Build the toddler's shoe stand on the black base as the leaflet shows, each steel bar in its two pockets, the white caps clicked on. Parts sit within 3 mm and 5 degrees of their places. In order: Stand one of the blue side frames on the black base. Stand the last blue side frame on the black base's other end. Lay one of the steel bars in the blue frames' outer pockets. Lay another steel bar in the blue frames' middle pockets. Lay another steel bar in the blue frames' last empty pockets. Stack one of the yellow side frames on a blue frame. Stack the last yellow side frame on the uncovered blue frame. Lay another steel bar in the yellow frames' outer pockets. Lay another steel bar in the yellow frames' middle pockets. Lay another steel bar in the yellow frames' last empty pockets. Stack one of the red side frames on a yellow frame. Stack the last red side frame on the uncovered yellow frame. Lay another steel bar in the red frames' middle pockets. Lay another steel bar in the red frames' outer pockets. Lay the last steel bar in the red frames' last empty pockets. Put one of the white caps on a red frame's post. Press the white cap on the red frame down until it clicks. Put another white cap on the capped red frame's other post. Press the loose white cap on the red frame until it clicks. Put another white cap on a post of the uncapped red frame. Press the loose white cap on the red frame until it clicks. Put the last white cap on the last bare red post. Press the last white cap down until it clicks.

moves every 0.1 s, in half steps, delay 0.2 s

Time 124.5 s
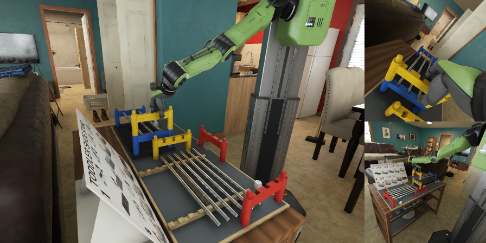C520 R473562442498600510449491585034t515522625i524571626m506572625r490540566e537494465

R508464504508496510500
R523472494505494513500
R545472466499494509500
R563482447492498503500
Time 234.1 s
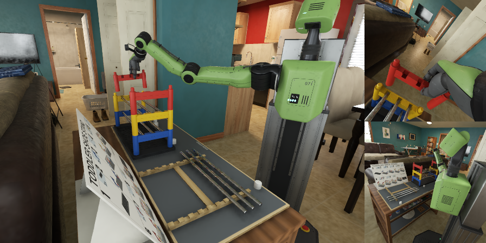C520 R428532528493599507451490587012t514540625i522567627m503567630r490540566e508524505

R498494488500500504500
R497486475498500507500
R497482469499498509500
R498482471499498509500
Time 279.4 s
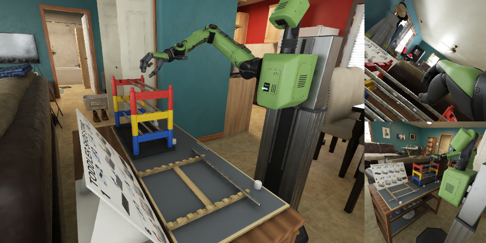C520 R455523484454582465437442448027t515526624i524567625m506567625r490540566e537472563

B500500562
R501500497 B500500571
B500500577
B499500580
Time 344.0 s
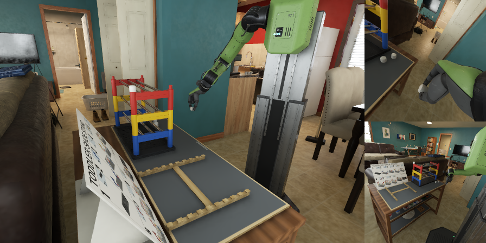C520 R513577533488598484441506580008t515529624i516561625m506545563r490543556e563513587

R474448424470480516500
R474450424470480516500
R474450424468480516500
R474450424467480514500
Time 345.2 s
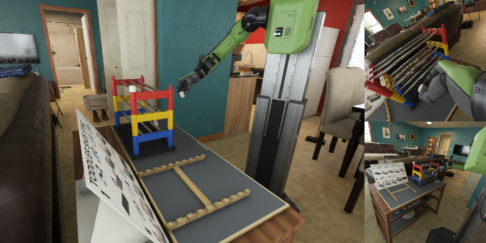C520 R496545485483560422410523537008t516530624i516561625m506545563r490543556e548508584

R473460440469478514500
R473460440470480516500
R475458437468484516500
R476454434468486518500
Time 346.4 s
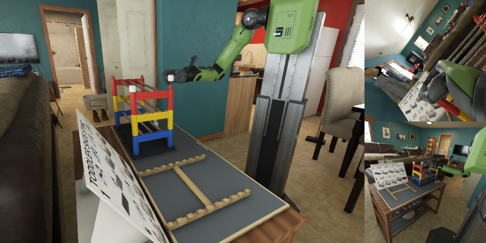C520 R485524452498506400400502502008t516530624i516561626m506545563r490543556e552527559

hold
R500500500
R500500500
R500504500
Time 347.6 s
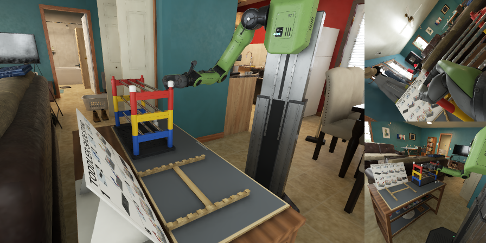C520 R484531452497507400400502503008t516530624i516561625m506545563r490543556e555529557

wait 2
Rt501513496i502487496
Rt500505499i500496499
Rt500499500i500501500
Rt500498500i500502500
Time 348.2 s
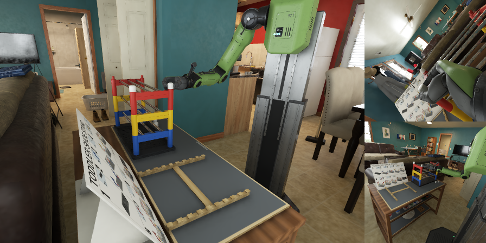C520 R484532452497507400400502503008t516530624i516561626m506545563r490543556e555529557

Rt500497500i500503500
Rt500496500i500504500
Rt500492500i500509500m500498503r500498504
Rt500495500m500497505r500497506
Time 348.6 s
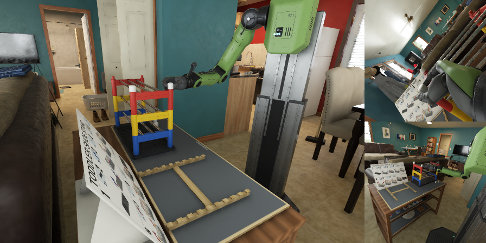C520 R484532452497507400400502503012t516527624i516564626m506545563r490543556e555529557

Rm500498508r500498507
Rm500500506r500499506
Rm500501505
Rm500501503r500500503
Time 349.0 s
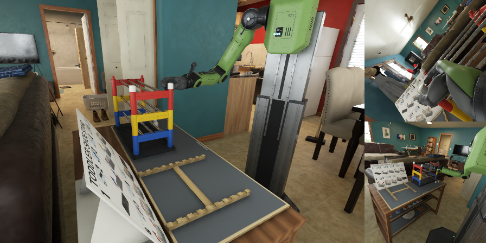C520 R484532452497507400400502503021t516521624i516573626m506542568r490541561e555529557

Rt499500500
hold
hold
R500492500
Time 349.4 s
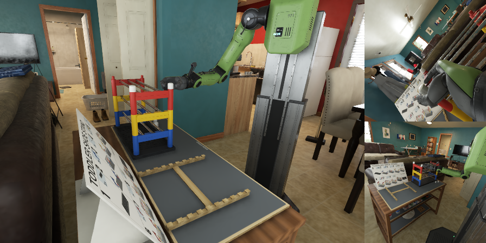C520 R484532452497507400400502503022t515521624i516573626m506543574r490540566e555529557

R500482500
R500472500
R500470500
R500472500506502500500
R498478501515506499500
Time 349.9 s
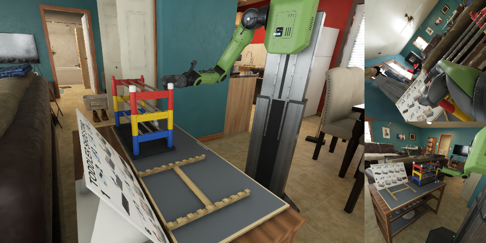C520 R484528452497507400400502503022t515521624i516573626m506543574r490540566e553528558

R499480503521510499500
R499480503523512498500
R498486501525514497500
R498492501526516497500
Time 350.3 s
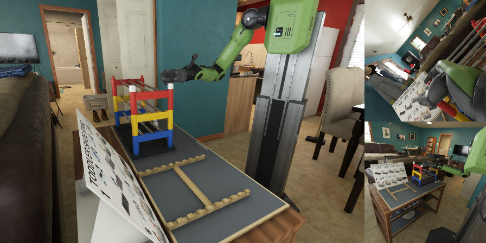C520 R484524453492518402400502508022t515521624i516573626m506543574r490540566e551526559

R500494500530516495500
R500494500532516495500
R498494501534516494500
R498494501533514492500
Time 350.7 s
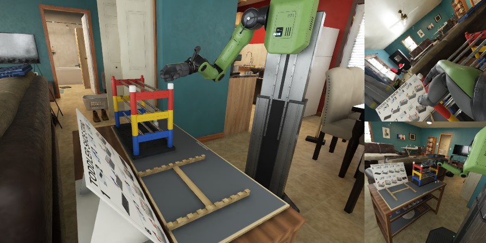C520 R483523453482536409402502520022t515521624i516573626m506543574r490540566e550528553

R497494499535510491500
R497496497535508491500
R496496495537504491500
R494496496536500489500
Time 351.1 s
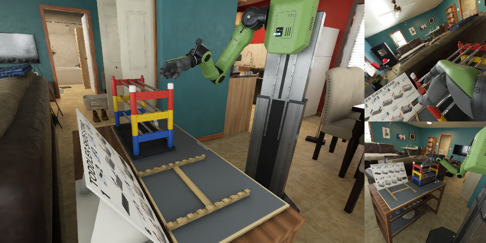C520 R482522454477555420404502528022t515521624i516573626m506543574r490540566e548530544

R493494494537496491500
R493494494537492491500
R493496492537488491500
R493496492535486491500
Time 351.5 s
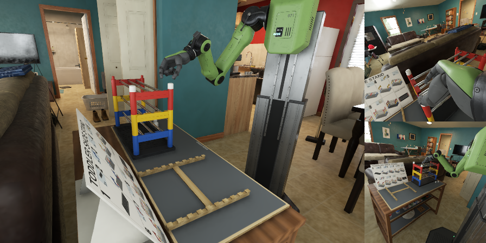C520 R482522454481575437404501529022t515521624i516573626m506543574r490540566e544529530

R493496492530484493500
R493498494522486496500
R496498495518486497500
R496498495516486498500
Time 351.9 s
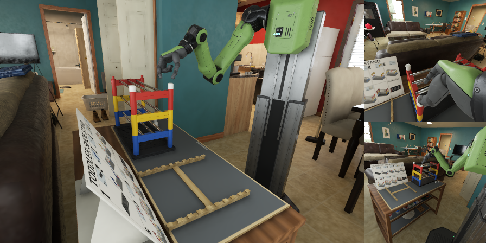C520 R481522453492589455402501520022t515521624i516573626m506543574r490540566e540526519

R496498495516486498500
R495498493515484501500
R497498492515484501500
R498498494515482501500
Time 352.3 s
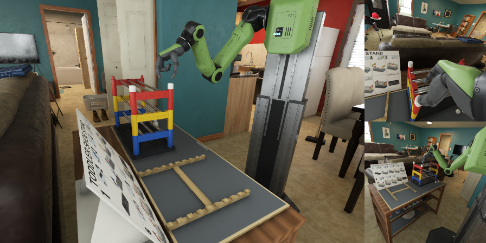C520 R480522452497594466401501511022t515521624i516573626m506543574r490540566e538523514

R498500494515482501500
R497500492515482501500
R497498492515482501500
R497498492513482501500
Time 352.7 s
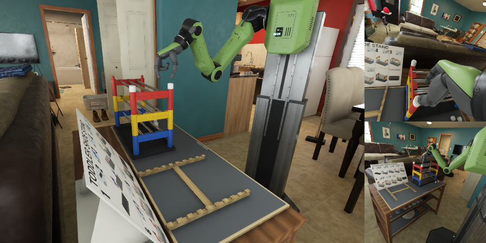C520 R479522451500597477400500498022t515521624i516573626m506543574r490540566e536522511

R500500494513482501500
R500500494511482502500
R500498494511482502500
R499500492511482502500
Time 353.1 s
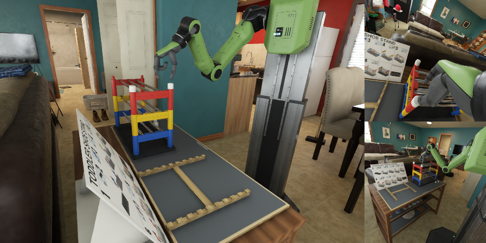C520 R479522450502599487401500485022t515521624i516573626m506543574r490540566e535520508

R499500492514478503500
R499500492515474505500
R500498494510482505500
hold
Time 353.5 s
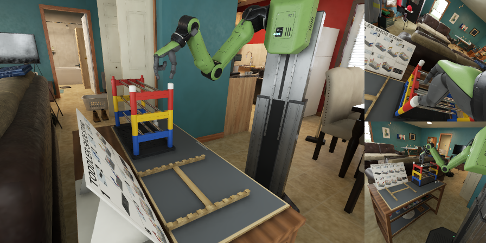C520 R479522449501600497405501469022t515521624i516573626m506543574r490540566e535519505

hold
hold
R501508497500500500500
R500514496500498500500
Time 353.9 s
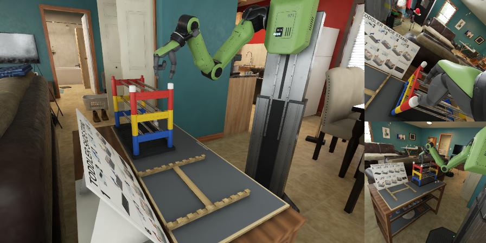C520 R478522449500600500407500464022t515521624i516573626m506543574r490540566e535519504

R501516497
R502516499
R501518502
R501520502
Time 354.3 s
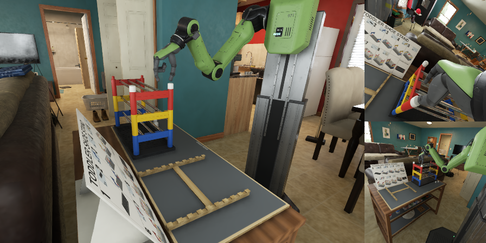C520 R479524448500600500407500463022t515521624i516573626m506543574r490540566e536519505

R500520504
R500526506
R498526505
Rt500499501
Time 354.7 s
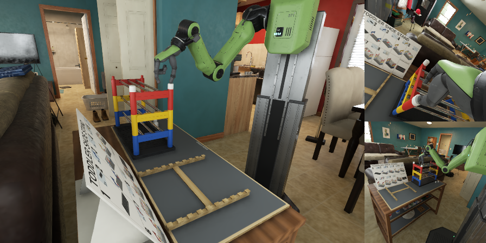C520 R479526448500600500407500463021t515522624i516573626m506543574r490540566e537520506

Rt500498501
hold
R496522506t501497501
R494504507500502500500
R494480507
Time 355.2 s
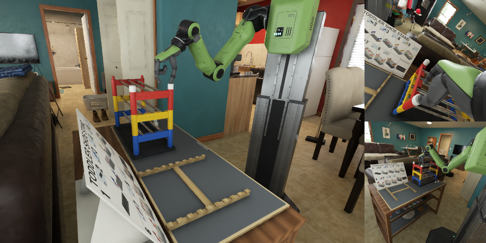C520 R479526448500600500407500463021t515522624i516573626m506543574r490540566e537520506

R494444507501502502500t500496501
R500422513501504502500t500499500
R511472534501510502500t500501500
R517542558502516499500
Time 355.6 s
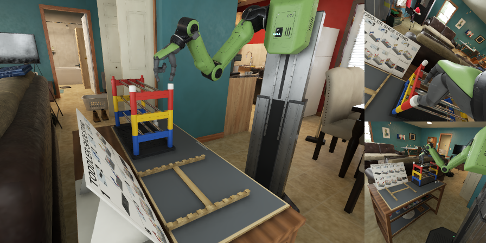C520 R478519449500600500406500465023t515519625i516573626m506543574r490540566e533517503

R518586572504520499500
R516592573502520499500
R516594571504518499500
R510594567504518499500
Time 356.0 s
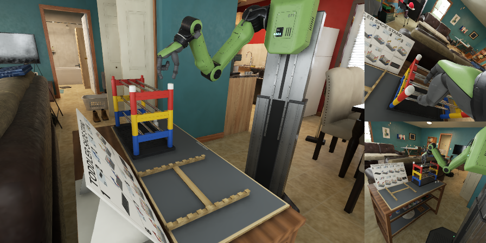C520 R482527461500600502403501476022t516521625i516573626m506543574r490540566e538524518

R495594562504518499500
R478598557504518499500
R467598555502516499500
R463596556502516499500
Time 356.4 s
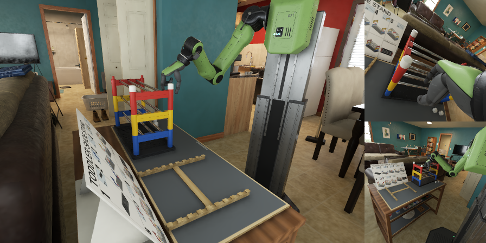C520 R483546474501600504401502488022t516521625i516573626m506543574r490540566e543529533

R469592561501516502500
R478590568499516503500
R485588574497514503500
R485586576495514504500
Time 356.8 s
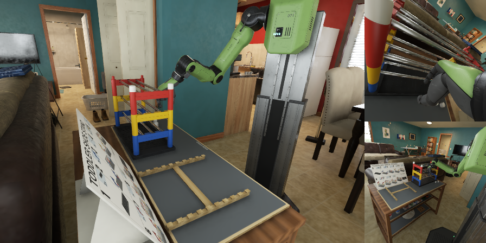C520 R476566486502600505400502500022t516521625i516573626m506543574r490540566e546529543

R486580571495514504500
R488572564496512501500
R489554551498508501500
R493540539498506501500
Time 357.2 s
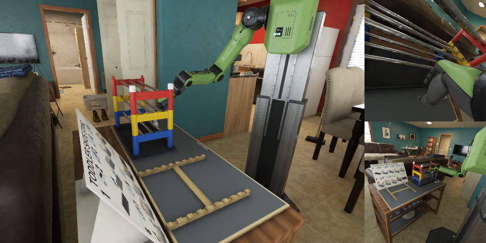C520 R473583500500600502400500510022t516521625i516573626m506543574r490540566e549528553

R497520520
hold
hold
R500498500
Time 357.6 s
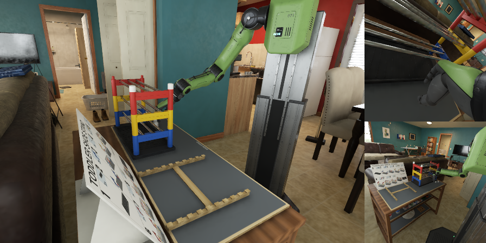C520 R472591507500600501401500513022t516521625i516573626m506543574r490540566e549527555

hold
Rt499497501i500505501m499500505
Rt499487501i502515501m499505523
Rt499476500i505525500m498529544
Rt500474498i506523498m499552543
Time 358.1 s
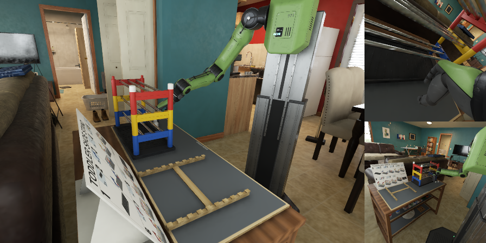C520 R472591507500600501401500513030t515516626i516580627m506543582r490540566e549527555

Rt501480497i506514498m500551525
Ri504508498m503535507
Rm502517500
hold
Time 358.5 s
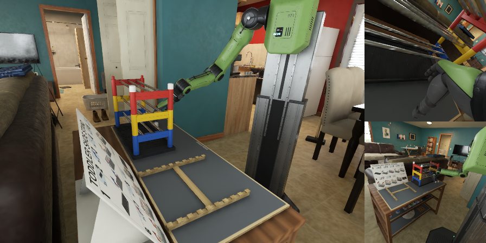C520 R472590507500600501401500513093t515491624i523602625m505595625r490540566e549527555

Ri500501500
Rt500506501i500496501m500497500
Rt500516501i500486501m500488500
Rt499516501i500488501m500487500
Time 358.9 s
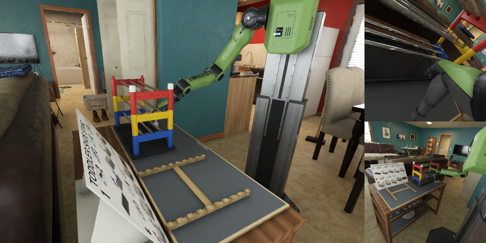C520 R472590507500600501401500513096t515488623i524606624m506606625r490540566e549527555

Rt499513500i500492499m500488500
Rt500513500i500492499m500488500
Rt500514500i500490499m500488500
Rt500513500i500489500m500488500
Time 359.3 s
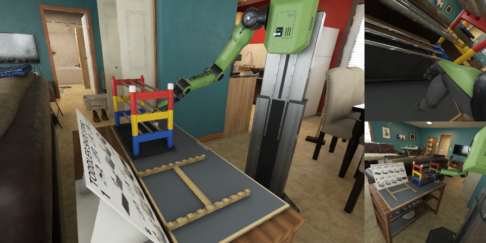C520 R472590507500600501401500513069t515506624i524591626m506591625r490540566e549527555

Rt500504500i500488500m500488500
Rt500502500i500490500m500495500
Rt500502500i500495500m500495500
Ri500497500
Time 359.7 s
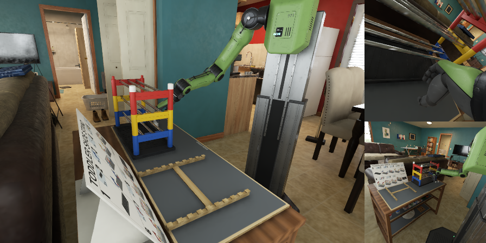C520 R472590507500600501401500513041t515519624i524575625m506575625r490540566e549527555

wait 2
Rt500504500i500498500m500498500r500500499
Rt500501500i500501500m500499500r500499500
Ri500501500
Ri500501500m500501500
hold
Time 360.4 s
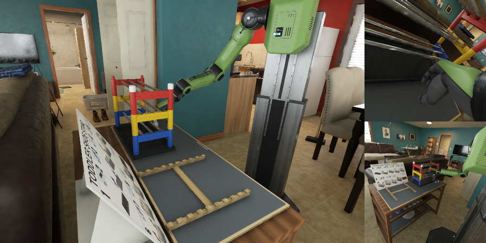C520 R472590507500600501401500513035t515522624i524572625m506572625r490540566e549527555

Rr500501500
hold
B506500492
B518500475
R498500501 B533499455
B542498443
B544498441
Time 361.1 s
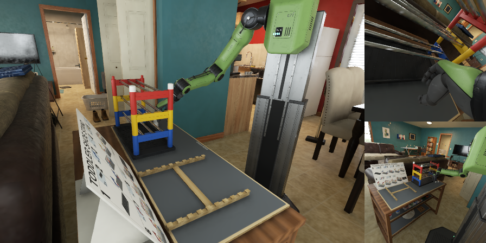C520 R470590511499600500402499517035t515522624i524572625m506572625r490540566e548527555

B537498450
B525499466
hold
R504496500
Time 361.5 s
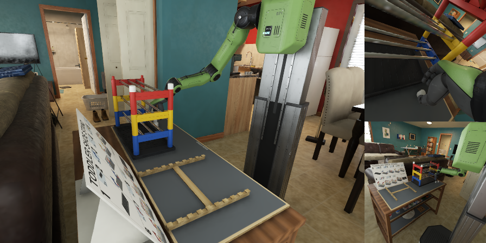C520 R458591523500600501405500532035t515522624i524572625m506572625r490541566e544527556

hold
hold
hold
hold
